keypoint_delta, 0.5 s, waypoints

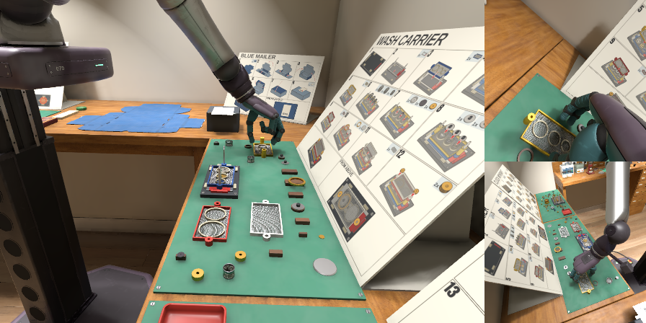R 70 264 790, 0 100 0, 100 0 -1, 49, tips 15 15 124, 24 79 125, 6 78 125, -10 40 66, -21 39 60. Base. Camera 1186, 1 39 92, 100 -3 0

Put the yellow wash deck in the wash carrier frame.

R502518503501501502501500499t500500500i499500500m500501500r500500499l500500500 B500500500
